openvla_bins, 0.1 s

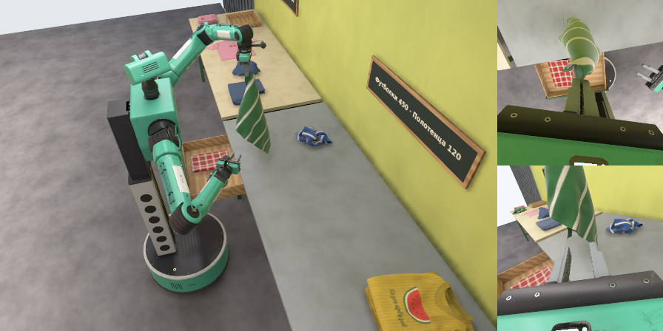R -65 -51 1852, 37 -57 73, 93 20 -30, 29. L -8 -476 1840, 7 73 68, -11 68 -73, 2. Base. Camera 2297, -6 -73 -68

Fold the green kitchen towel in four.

128 128 128 128 128 128 67 128 128 128 128 128 128 0 142 106 128
